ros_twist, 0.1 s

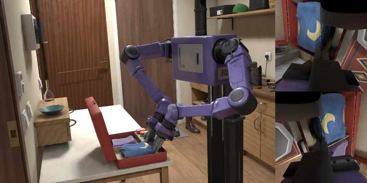R 388 -43 58, 52 -1 -85, 83 -22 51, 6. L 417 62 58, 47 -25 -85, -83 22 -52, 5. Base. Camera 1125 1207 619, -47 -86 -20, -87 49 -7

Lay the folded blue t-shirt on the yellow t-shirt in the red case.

right_twist: {linear: {x: 0.000, y: 0.000, z: 0.000}, angular: {x: 0.00, y: 0.00, z: 0.00}}
right_gripper: {position: 0.005}
left_twist: {linear: {x: 0.001, y: 0.000, z: 0.000}, angular: {x: -0.02, y: 0.07, z: 0.00}}
left_gripper: {position: 0.006}
cmd_vel: {linear: {x: 0.000, y: 0.000}, angular: {z: 0.00}}
